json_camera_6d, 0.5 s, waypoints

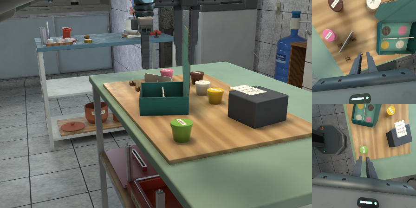R 63 -102 769, 2 87 50, 100 -4 3, 16. L -36 -138 1233, 2 95 32, 12 31 -94, 20. Base. Camera 377, -2 -95 -32
{"right": {"position": [0.063, -0.102, 0.769], "rotation": [-0.047, -0.495, 0.868, 0.999, -0.038, 0.032], "gripper": 0.016}, "left": {"position": [-0.036, -0.138, 1.233], "rotation": [0.992, -0.058, 0.108, 0.121, 0.313, -0.942], "gripper": 0.020}, "base": [0.000, 0.000, 0.000]}

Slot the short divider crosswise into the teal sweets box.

{"right": {"position": [0.063, -0.102, 0.769], "rotation": [-0.048, -0.494, 0.868, 0.999, -0.038, 0.034], "gripper": 0.016}, "left": {"position": [-0.011, -0.138, 1.341], "rotation": [0.797, 0.177, -0.578, -0.604, 0.265, -0.752], "gripper": 0.020}, "base": [0.000, 0.000, 0.000]}
